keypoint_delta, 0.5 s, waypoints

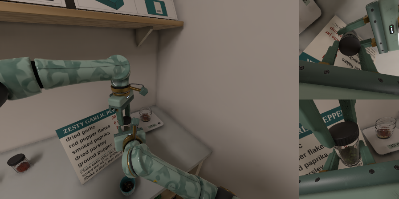R -108 350 377, -36 24 90, 93 2 37, 42. L -107 292 370, -2 100 1, -29 0 -96, 46. Base. Camera 507, 0 48 88, 100 0 0

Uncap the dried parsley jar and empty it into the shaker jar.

R497501498509499504490496498 L503497500565501524445501475 B500500500
